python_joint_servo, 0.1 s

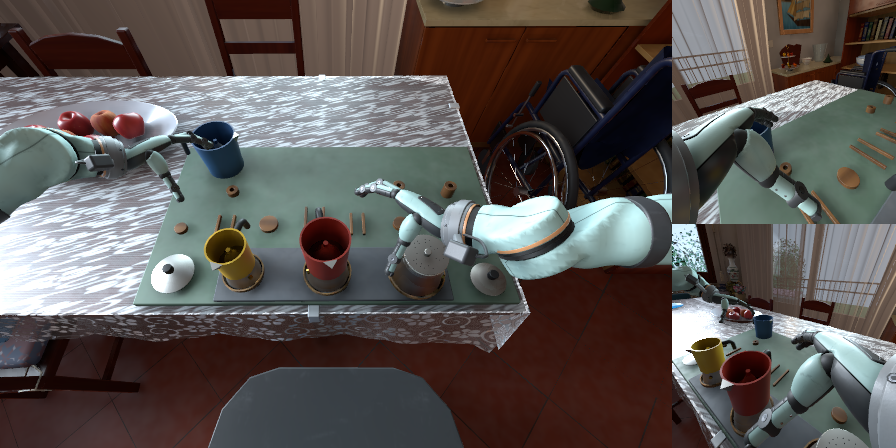R joints 72 75 -80 144 28 -38 129, 369 -51 945, -12 69 -71, 95 28 11, 81, tips 13 -27 94, 18 105 94, 4 106 95. L joints 32 75 -29 103 118 -42 23, 517 261 910, -8 -64 -76, -97 21 -8, 81, tips 13 22 96, 18 -102 96, 4 -103 97. Torso joints 212. Head 0 49. Camera 153 0 1319, 52 0 -85, 0 -100 0
right.servo_j([1.254, 1.318, -1.392, 2.520, 0.489, -0.671, 2.248])
right.gripper.move(0.081)
right.move_thumb(0.013, -0.027, 0.094)
right.move_index(0.018, 0.105, 0.094)
right.move_middle(0.004, 0.106, 0.095)
left.servo_j([0.567, 1.314, -0.506, 1.791, 2.060, -0.742, 0.408])
left.gripper.move(0.081)
left.move_thumb(0.013, 0.022, 0.096)
left.move_index(0.018, -0.102, 0.096)
left.move_middle(0.004, -0.103, 0.097)
torso.move(0.212)
head.move(0.001, 0.856)

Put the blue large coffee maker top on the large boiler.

right.servo_j([0.887, 1.514, -1.135, 2.495, 0.298, -0.339, 2.235])
right.gripper.move(0.080)
right.move_index(0.018, 0.106, 0.094)
left.servo_j([0.786, 1.243, -0.626, 1.649, 1.938, -0.885, 0.450])
left.move_thumb(0.013, 0.025, 0.095)
left.move_index(0.018, -0.104, 0.095)
